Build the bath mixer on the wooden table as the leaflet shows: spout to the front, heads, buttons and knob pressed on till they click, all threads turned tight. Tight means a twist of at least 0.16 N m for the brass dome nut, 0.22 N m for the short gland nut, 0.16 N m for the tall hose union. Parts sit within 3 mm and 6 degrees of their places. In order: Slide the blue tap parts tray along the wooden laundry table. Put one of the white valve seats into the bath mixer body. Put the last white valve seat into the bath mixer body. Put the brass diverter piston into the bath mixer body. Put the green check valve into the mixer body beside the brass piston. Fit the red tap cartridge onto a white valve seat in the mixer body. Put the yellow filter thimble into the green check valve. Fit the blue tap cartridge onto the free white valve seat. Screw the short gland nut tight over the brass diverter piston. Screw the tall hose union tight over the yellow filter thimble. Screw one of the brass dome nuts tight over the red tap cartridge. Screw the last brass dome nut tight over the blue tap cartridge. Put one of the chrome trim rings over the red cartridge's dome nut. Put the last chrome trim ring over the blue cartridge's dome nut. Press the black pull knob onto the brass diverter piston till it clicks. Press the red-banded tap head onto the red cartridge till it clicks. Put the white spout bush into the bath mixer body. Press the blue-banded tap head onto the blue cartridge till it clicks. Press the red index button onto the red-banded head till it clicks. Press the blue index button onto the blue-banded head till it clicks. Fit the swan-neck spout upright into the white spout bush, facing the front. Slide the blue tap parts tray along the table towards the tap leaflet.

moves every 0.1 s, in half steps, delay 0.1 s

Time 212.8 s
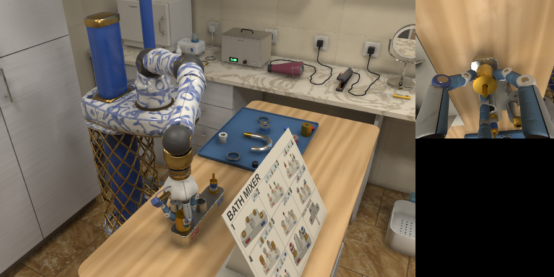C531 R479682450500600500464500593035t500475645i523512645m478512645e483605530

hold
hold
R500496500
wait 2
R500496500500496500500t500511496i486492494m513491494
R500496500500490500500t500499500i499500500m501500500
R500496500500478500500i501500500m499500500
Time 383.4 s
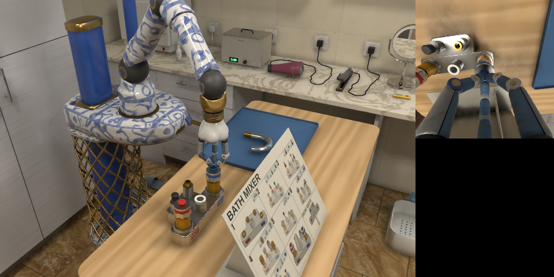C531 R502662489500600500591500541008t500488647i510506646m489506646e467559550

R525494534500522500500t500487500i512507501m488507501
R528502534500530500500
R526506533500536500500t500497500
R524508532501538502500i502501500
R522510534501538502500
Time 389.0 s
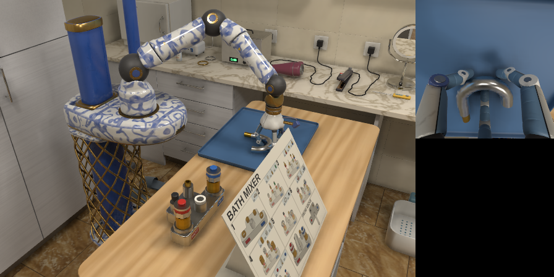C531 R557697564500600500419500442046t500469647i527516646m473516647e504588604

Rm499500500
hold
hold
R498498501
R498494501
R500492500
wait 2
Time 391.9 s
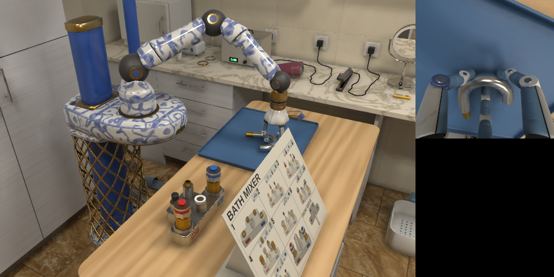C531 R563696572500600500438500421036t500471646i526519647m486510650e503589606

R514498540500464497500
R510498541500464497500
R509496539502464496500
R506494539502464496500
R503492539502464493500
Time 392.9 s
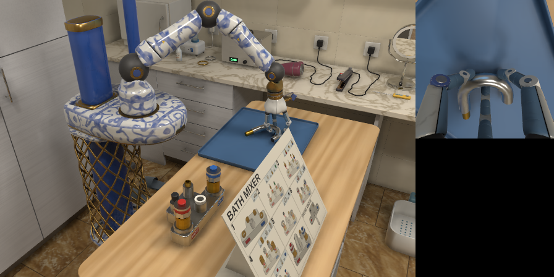C531 R567692592512599506500506400036t500471646i526519647m486510650e498580608

R486466511520484474500
R484466503521488472500
R482466497521490472500
R481466492523492471500e467464408
R481468489526496471500e467474405
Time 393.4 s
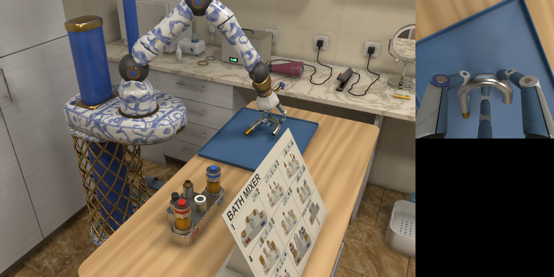C531 R563684595533591525518520404036t500471646i526519647m486510650e490566590

R479470486526496471500e469484404
R479470484526496471500e472492415
R478472482526498471500e479498432
R478476479526498471500e486504444
R478480479526498471500e491512451
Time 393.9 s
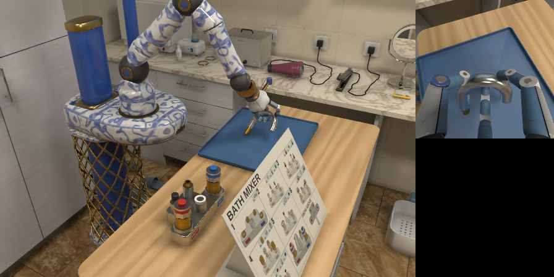C531 R558676592553572545528534411036t500472646i525520646m485510650e482561568

R477482478526500471500e495518450
R473484476526500471500
R473486476524500473500
R473484476524500473500
R474480477524498473500
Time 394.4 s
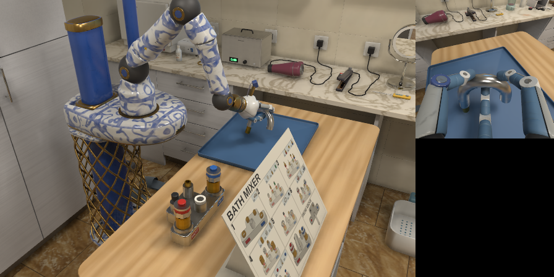C531 R552671587568545558539545419036t500472646i524520646m484510650e481566555

R475480479520498476500
R481482482516500482500
R486484488513500484500
R490484490511500488500
R492478491
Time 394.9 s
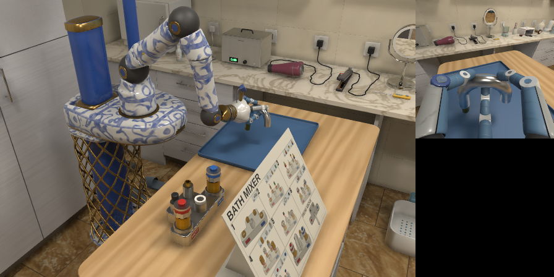C531 R546665582575520563549549427036t500472646i524520646m484510650e480573544

R497468487502498499500
R498454476502494499500
R497442458503488497500
R498434443503486497500
R498430437503486497500
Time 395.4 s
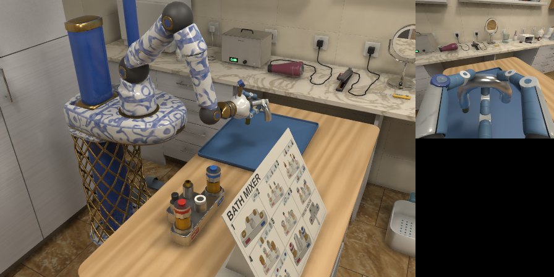C531 R545655576572516567553550431036t500472646i524520646m484510650e474568544

R498432437503486497500
R496436441505486496500
R497444448505486496500
R499452454503490497500
R500460464500492497500
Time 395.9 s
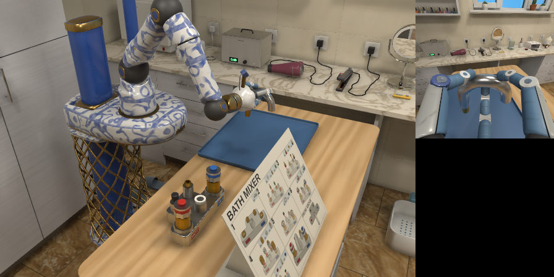C531 R544638560563513576562550440036t500472646i524520646m484510650e468564543

R499468473
R499478483502498499500
R500488490
R499494496502500499500
hold
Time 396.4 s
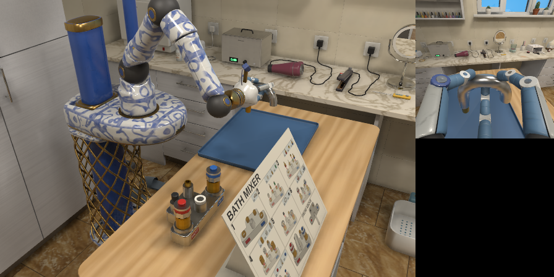C531 R544631554560512579565550443036t500472646i524520646m484510650e466563542

hold
hold
B500498500
B500493500
B500484500
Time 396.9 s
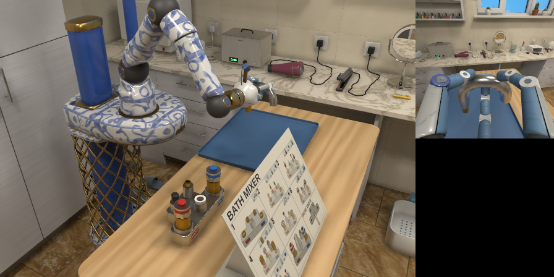C531 R543631553560511579565550443036t500472646i524520646m484510650e466563542

B500476500
B500468499
B501462499
B501455499
B501450499
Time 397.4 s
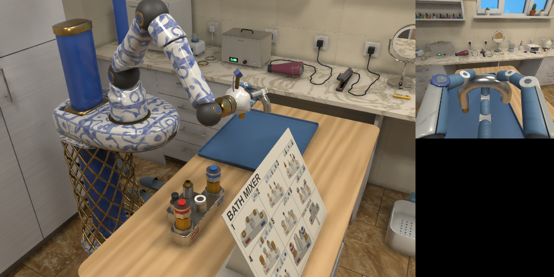C531 R535630539561511579565550443036t500472646i524520646m484510650e459563530

B500445499
B500443499
B501441500
B501441499
B501443499
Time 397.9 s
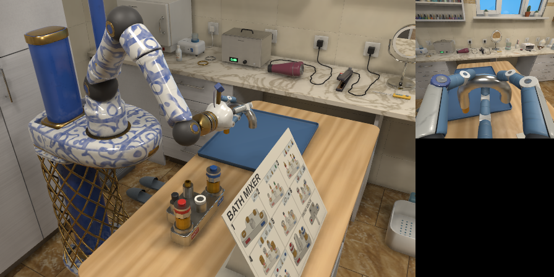C531 R520630513561511579565550443036t500472646i524520646m484510650e444563504

B500445499
B500448499
B501452499
B501459500
B500465500
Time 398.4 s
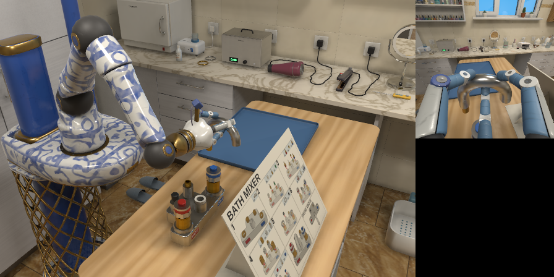C531 R506630488561511578565550442036t500472646i524520646m484510650e430563479

B500472499
B500481499
B500489500
hold
hold
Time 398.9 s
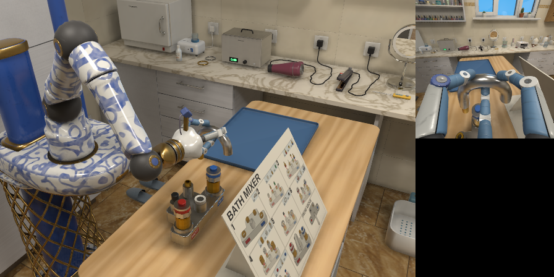C531 R501630478561511578565550442036t500472646i524520646m484510650e423563468

hold
R499494493
R500494484
R500514472502494499500
R503536462502490499500
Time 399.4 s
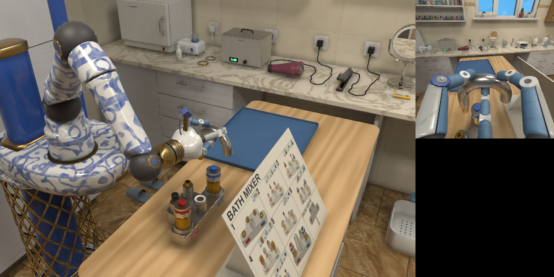C531 R501630476561511579565550443036t500472646i524520646m484510650e423564467

R502550455503488497500
R500552456503488497500
R501548460502488499500
R502542468502490499500
R500532474502494499500
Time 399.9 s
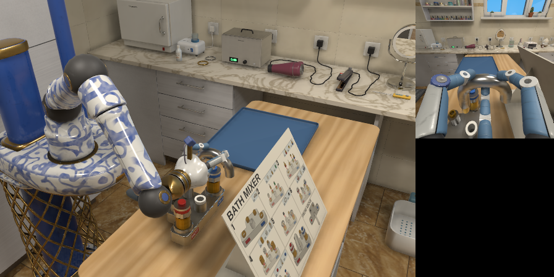C531 R501643466551509586572550452036t500472646i524520646m484510650e429579456

R499524480502496499500
R500516487
R501508492
R500502497
hold
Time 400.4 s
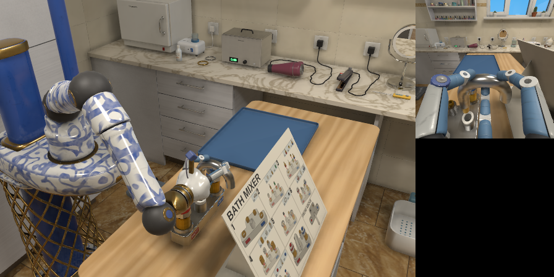C531 R501648461549508587574550454036t500472646i524520646m484510650e431588452

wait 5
R499500498498500501500
R497504500494500499500
R497506503492498496500
R497506503492498496500
R498506501493498498500
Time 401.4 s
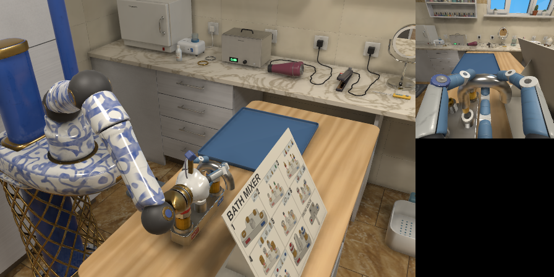C531 R500649462548510587574547453036t500472646i524520646m484510650e431587452

R497504503493498498500
R497506503
R498508501497500500500
R499510498
R500510500
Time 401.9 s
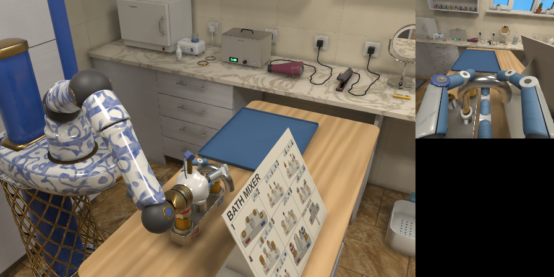C531 R500651462548514587576543451036t500472646i524520646m484510650e431587452

R500508500
R500508500
R500510500
R500510500
R500510500
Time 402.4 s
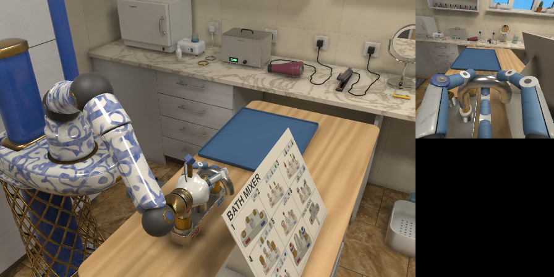C531 R500654462548514587576544451036t500472646i524520646m484510650e432588452

R500510500
R500508500
R500508500
R500510500
R499510498
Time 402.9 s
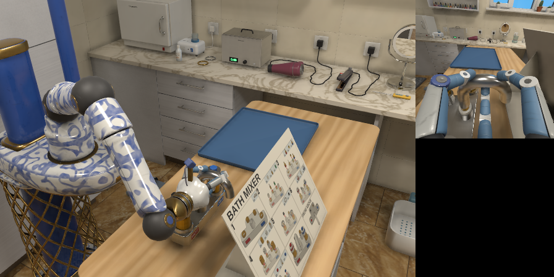C531 R500657462548514587576543451036t500472646i524520646m484510650e432590451

R497510500
R498508501
R500508500
R500510500
hold
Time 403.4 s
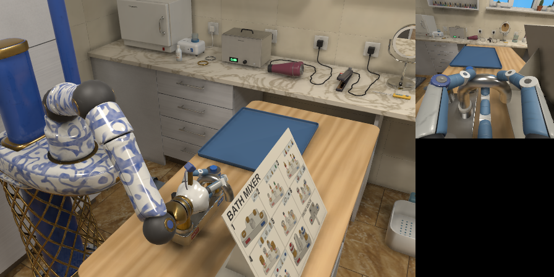C531 R500660462548514587576544451036t500472646i524520646m484510650e433593450

R500502500
hold
hold
Rt500499500i501497500m509495496
Rt500501500i499500500m501500500
Rt500499500i500501500m499501500
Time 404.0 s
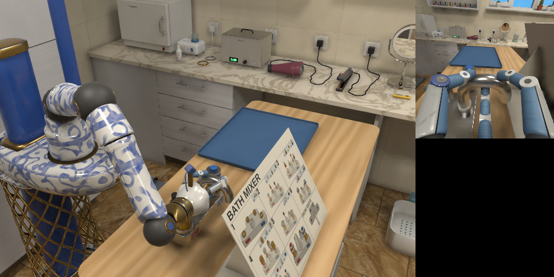C531 R500661462548514587576544451036t500471646i524520646m484510650e433593450

R498500501i501502500m499501500
Rt500498500i502502500m498501500
Rt500497500i502502500m498501499
R500500500t500492500i508503500m492504498
Rt500490500i511502500m487506496
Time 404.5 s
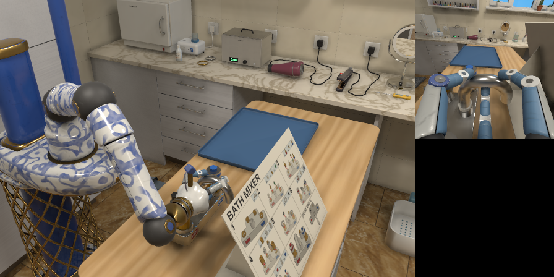C531 R500661462548514587576544451042t500469646i527522647m482512651e433593450

Rt500493500i508500500m485507497
Rt500498500i503498500m490505498
Rt500502500i499497500
Ri498497500
R498500494i497497500
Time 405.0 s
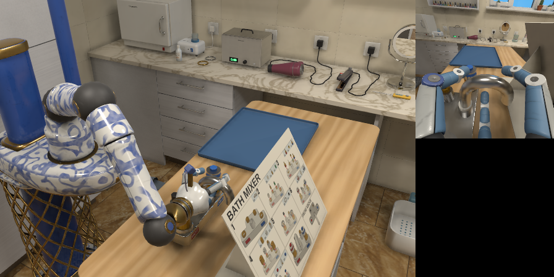C531 R500661462548514587576544451063t500461647i536522647m467519647e433593450

R492500483
R484500474m501500500
R481500467
R480484462
R477454459
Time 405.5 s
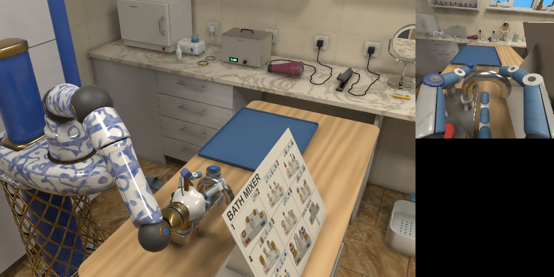C531 R497661457548514587576544451060t500462647i533519647m467520647e431595448

R481434467
R489430480e489462512
R497442493
R499460498
R499478498
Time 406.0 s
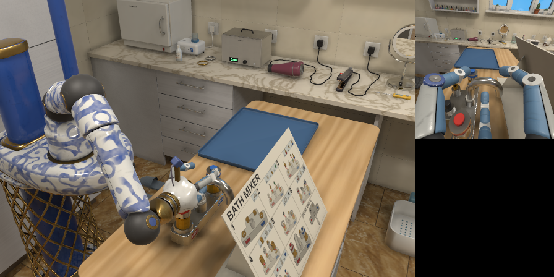C531 R493646450548515587575544451060t500462647i533519647m467519647e427587449

R500490500
hold
hold
hold
hold
R500484500
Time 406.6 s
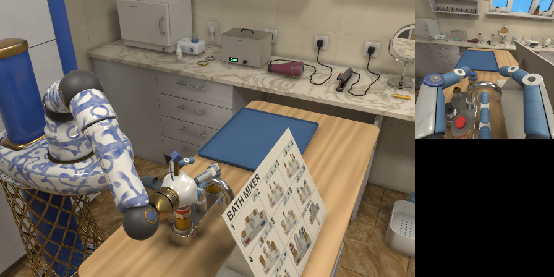C531 R493643450548514587576544451060t500462647i533519647m467519647e427586449

R499466506
R499454527498500501500
R499456552495502504500
R499482578487506513500
R497512592479510522500
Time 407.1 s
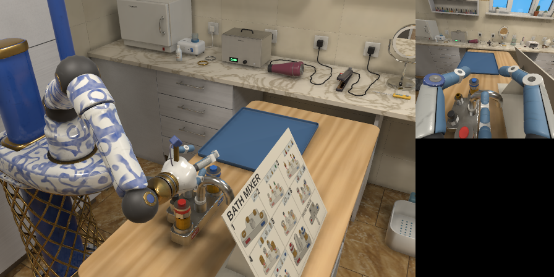C531 R493635455548516586575544450060t500462647i533519647m467519647e425577455

R497530595474510526500
R496540593473510527500
R496542593473510527500
R497542595473510527500
R497542595473512527500
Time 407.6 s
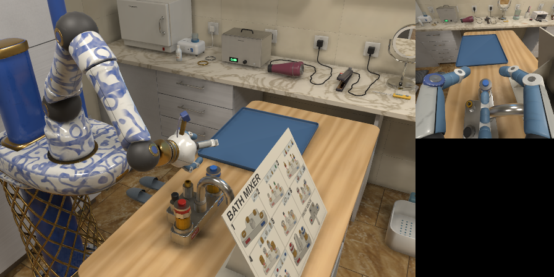C531 R493644480550544575559546433060t500462647i533519647m467519647e422558475

R497544592473512527500
R497542592473512527500
R498542594474512529500
R498542594474512526500
R497544592474510526500
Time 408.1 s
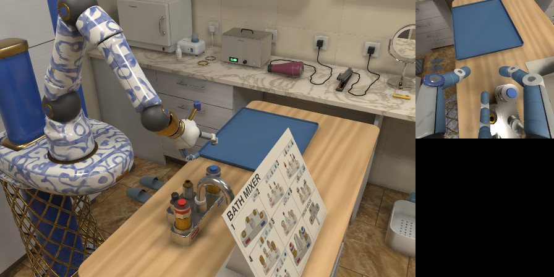C531 R492656505543571556540541418060t500462647i533519647m467519647e419549494

R497544592473512527500
R498544594473512527500
R498544594474512526500
R500544592474512526500
R500542595473512527500
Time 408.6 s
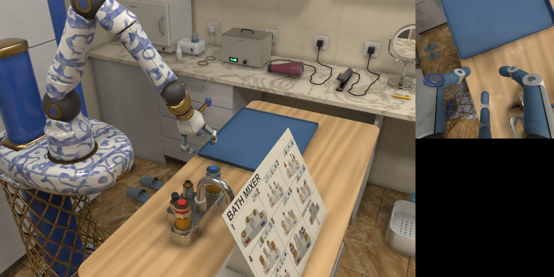C531 R492669529528590533522528406060t500462647i533519647m467519647e424548510

R500544595472514525500
R500544595473514524500
R500544592474512526500e520556630
R498540581476510522500
R498534568481508518500
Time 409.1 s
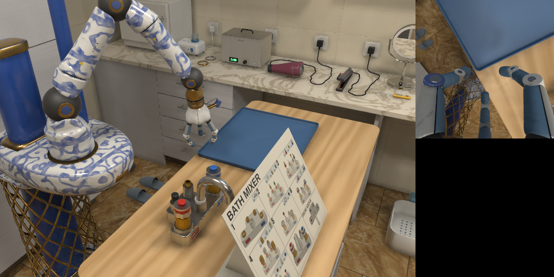C531 R492681553508599509507508401060t500462647i533519647m467519647e432559541

R498522545489506509500
R499514527
R498506514
hold
hold
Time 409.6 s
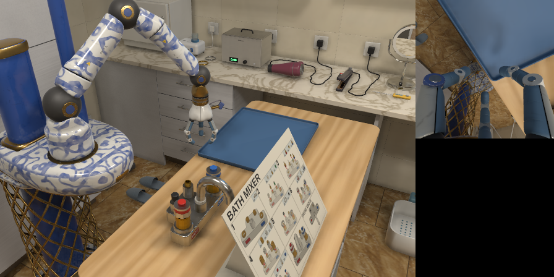C531 R491687565500600499503499400060t500462647i533519647m467519647e434567554

hold
B500502500
B500507501
B500515501
B500524502
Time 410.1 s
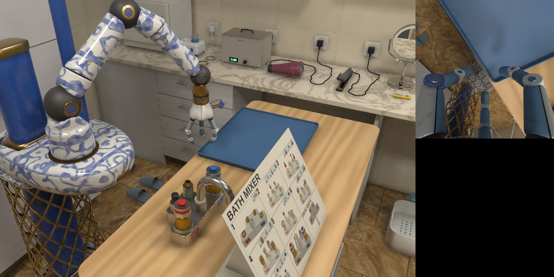C531 R492687566500600500503500400060t500462647i533519647m467519647e434567555

B500531502
B500536503
B500540503
R500500500 B500542503
B500543503
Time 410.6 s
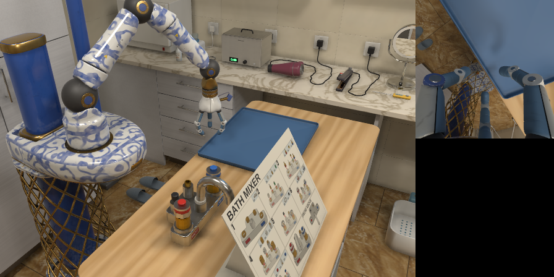C531 R501687583500600499504499400060t500462647i533519647m467519647e443567570

B500542503
B500538503
B500534503
B500528502
B500520501
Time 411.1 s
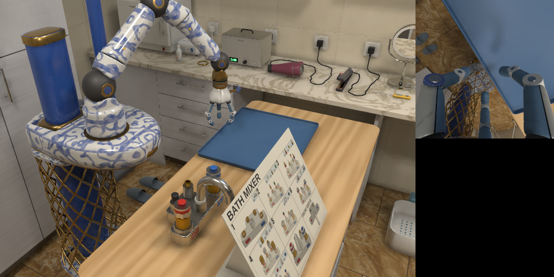C531 R511687602500600499505499400060t500462647i533519647m467519647e453567588

B500512501
hold
hold
hold
hold
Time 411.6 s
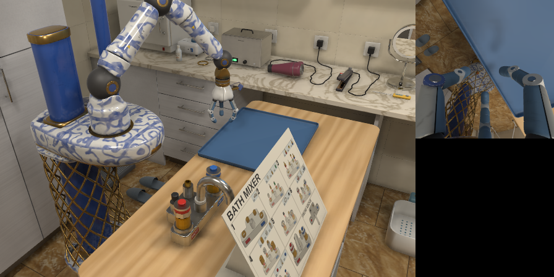C531 R513687606500600499505499400060t500462647i533519647m467519647e455567594

hold
R501504494
R501508492
R502510490500502500500
R502512490
